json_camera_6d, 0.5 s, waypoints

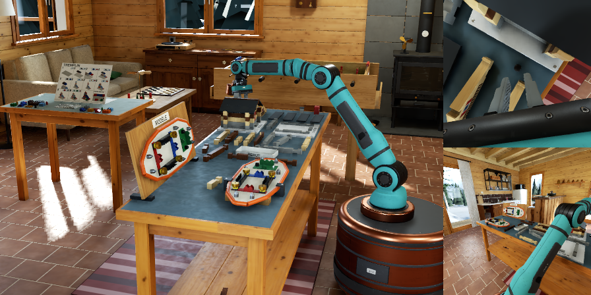R 128 -237 3119, 11 99 5, -91 12 -40, 24. Base. Camera 735, 0 -96 -28
{"arm": {"position": [0.128, -0.237, 3.119], "rotation": [0.407, -0.001, -0.914, -0.907, 0.116, -0.404], "gripper": 0.024}, "base": [0.000, 0.000, 0.000]}

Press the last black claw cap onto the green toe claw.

{"arm": {"position": [0.133, -0.176, 3.123], "rotation": [0.374, -0.010, -0.927, -0.922, 0.105, -0.373], "gripper": 0.024}, "base": [0.000, 0.000, 0.000]}
